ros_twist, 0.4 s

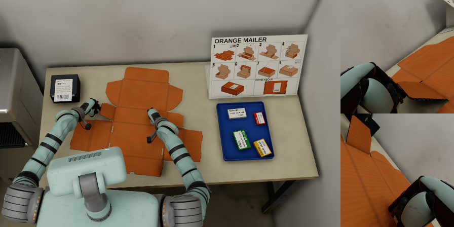R 567 -87 12, 31 16 -94, 83 44 35, 0, tips 17 37 68, 15 40 104, 5 37 63. L 574 142 45, 23 -42 -88, -93 17 -32, 0, tips 17 -37 67, 14 -40 105, 5 -37 63. Base. Camera -238 -185 1572, 47 1 -88, 6 -100 3

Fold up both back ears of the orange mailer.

right_twist: {linear: {x: 0.000, y: 0.000, z: 0.000}, angular: {x: 0.00, y: 0.00, z: 0.00}}
right_gripper: {position: 0.000}
right_thumb: {thumb_x: 0.000, thumb_y: 0.000, thumb_z: 0.000}
right_index: {index_x: -0.002, index_y: 0.003, index_z: 0.003}
right_middle: {middle_x: 0.000, middle_y: 0.000, middle_z: 0.000}
left_twist: {linear: {x: -0.001, y: -0.094, z: 0.053}, angular: {x: -0.15, y: 0.05, z: -0.32}}
left_gripper: {position: 0.000}
left_thumb: {thumb_x: 0.000, thumb_y: 0.000, thumb_z: 0.000}
left_index: {index_x: 0.000, index_y: 0.000, index_z: 0.000}
left_middle: {middle_x: 0.000, middle_y: 0.000, middle_z: 0.000}
cmd_vel: {linear: {x: 0.000, y: 0.000}, angular: {z: 0.000}}
